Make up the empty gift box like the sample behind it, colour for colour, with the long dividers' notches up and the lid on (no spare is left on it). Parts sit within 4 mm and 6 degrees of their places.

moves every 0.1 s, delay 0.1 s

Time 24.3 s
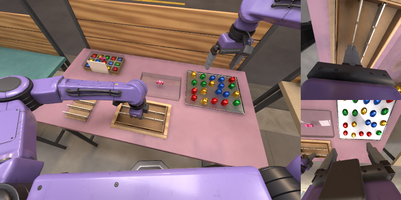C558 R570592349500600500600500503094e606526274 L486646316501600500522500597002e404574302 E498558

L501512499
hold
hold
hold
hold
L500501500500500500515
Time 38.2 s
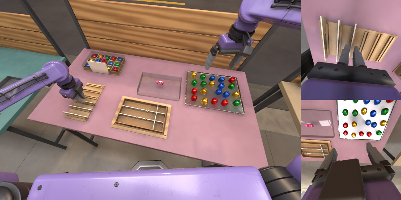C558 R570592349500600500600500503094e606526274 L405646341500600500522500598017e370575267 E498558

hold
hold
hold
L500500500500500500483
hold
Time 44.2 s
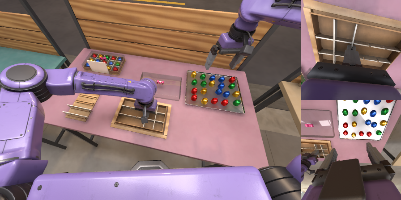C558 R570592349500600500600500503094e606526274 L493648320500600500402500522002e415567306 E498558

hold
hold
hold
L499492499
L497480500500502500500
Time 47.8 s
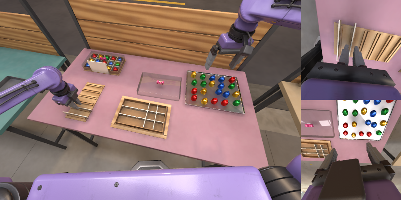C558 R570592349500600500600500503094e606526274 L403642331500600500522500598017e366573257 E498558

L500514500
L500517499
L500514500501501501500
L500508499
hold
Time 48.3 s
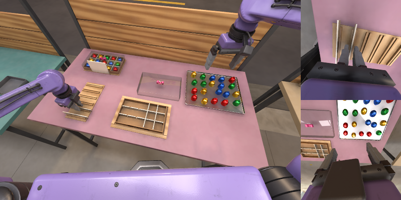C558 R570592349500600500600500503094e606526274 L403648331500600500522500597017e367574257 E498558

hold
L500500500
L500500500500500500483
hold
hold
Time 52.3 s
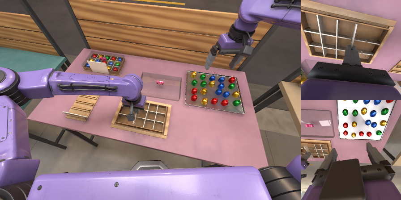C558 R570592349500600500600500503094e606526274 L481641323502600507402500522002e401565300 E498558

L500503500
L500505500
L500507499
L500507498
L500507498499500500500
L500507499498500501500
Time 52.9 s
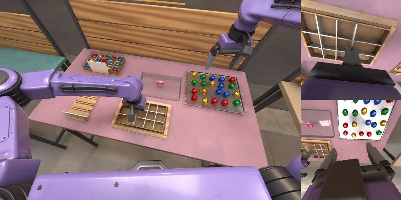C558 R570592349500600500600500503094e606526274 L482643322502600507402500522002e402566301 E498558

L500509500496500501500
L500512500495500501500
L499513500496500501500
L499512500e503509502
L500508500
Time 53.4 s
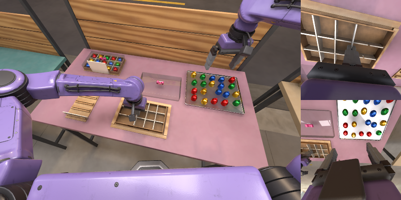C558 R570592349500600500600500503094e606526274 L482648322500600501402500522002e404569302 E498558

hold
hold
hold
hold
L500501500500500500515
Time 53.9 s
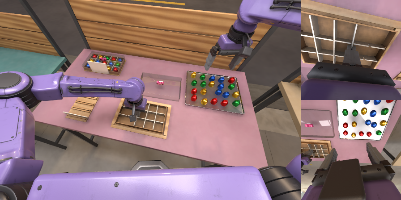C558 R570593349500600500600500503094e606527274 L482649323500600500403500522002e404570302 E498558

hold
hold
hold
L499493500
L497481500501501500500
L491473500501506500500e488488493
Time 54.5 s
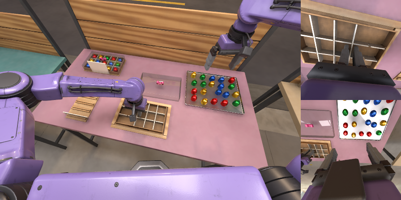C558 R570593349500600500600500503094e606527274 L481647322500600500403500523017e404569302 E498558

L481472500500513500500
L471477499499519500500
L464483499499522500500
L460489498500522500500e466503475
L459493499500523500500e468506474
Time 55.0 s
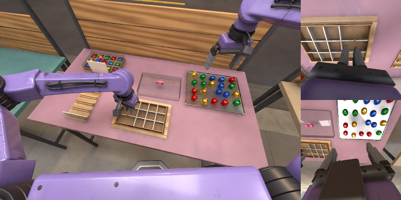C558 R570592349500600500600500503094e606526274 L469637322500600500412500547017e392565294 E498558

L459496499500523500500e467507471
L459498499500523501500e472506472
L459499498500522501500e474507471
L458499499500522501500e476507470
L458499499499522501500e477506469
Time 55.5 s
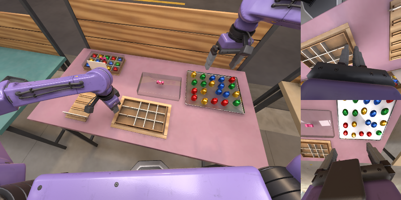C558 R570592349500600500600500503094e606526274 L451635322500600501434500575017e378568281 E498558

L458500499499522500500
L459500498500522500500
L459500499500522500500
L459500498500523501500
L459501499500523501500
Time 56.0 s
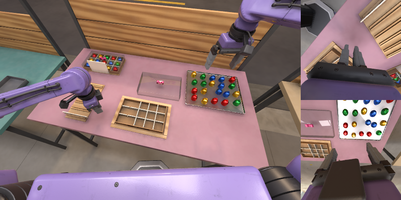C558 R570592349500600500600500503094e606526274 L432635321501600500463500593017e370570266 E498558

L459501499500522501500
L459502499500522501500
L459503499500522500500
L459504498500523500500
L459506499500522500500
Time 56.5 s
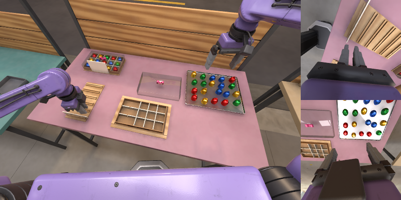C558 R570592349500600500600500503094e606526274 L414636321501600500497500600017e365571253 E498558

L461510499500522501500
L468513499500518501500
L477515499500512501500
L487512500500506500500
hold
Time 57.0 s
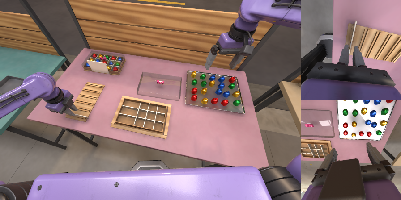C558 R570592349500600500600500503094e606526274 L401641321500600500522500598017e364573246 E498558

L499503500
hold
hold
hold
L500507500
L500514500
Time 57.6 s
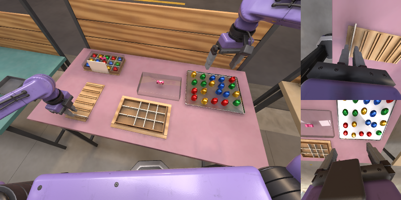C558 R570592349500600500600500503094e606526274 L400643321500600500522500598017e364573246 E498558

L500516500500500501500
L500513500
L500508500
hold
hold
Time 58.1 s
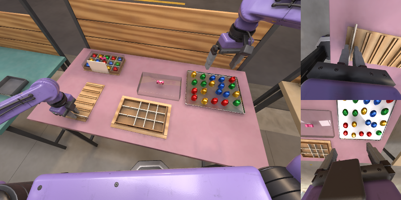C558 R570592349500600500600500503094e606526274 L400648321499600500522500598017e364573248 E498558

hold
L500500500500500500483
hold
hold
hold
hold
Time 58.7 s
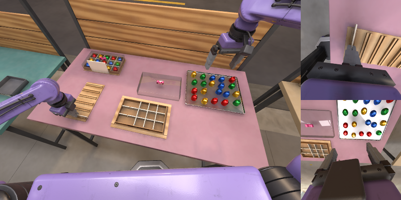C558 R570592349500600500600500503094e606526274 L400648321499600500522500598002e364573248 E498558

hold
L501486500
L504473500500499500500
L511467500500492499500
L519471500500485499500
L527478502500480499500
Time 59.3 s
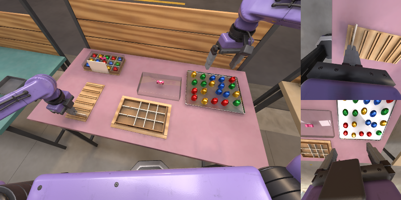C558 R570592349500600500600500503094e606526274 L403640321500600500517500599002e364572247 E498558

L531484503500478499500
L534489503501477499500
L535492502501477499500
Re501500500 L536495502501478499500e505500521
L536496502500478499500
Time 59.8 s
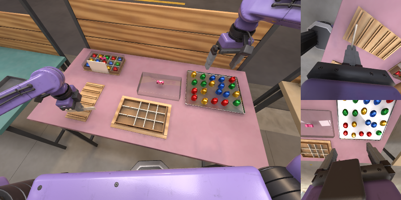C558 R570592349500600500600500503094e606526274 L417633322501600502482498598002e366570255 E498558

L537498502500478498500
L536498503501477498500
L536499503501477498500
L536500502501477499500
L536500502501478499500
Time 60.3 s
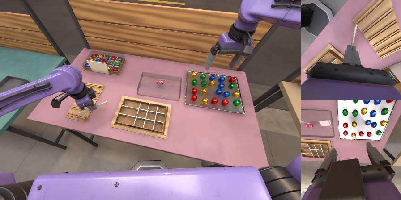C558 R570592349500600500600500503094e606526274 L433633323502600503450498586002e370569267 E498558

L536500502501478499500e515496528
L536500503501477499500e516498528
L536501502501477499500
L536502503501477498500
L536502502501478498500
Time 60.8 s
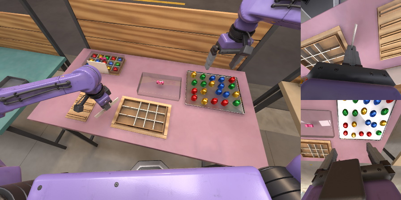C558 R570592349500600500600500503094e606527274 L449633324501600505423498564002e378568280 E498558

L536504502501478498500
L536506502501478499500e523496526
L534509503501477499500e524501525
L531512502501479499500e525501523
L523514501501484499500e517503516
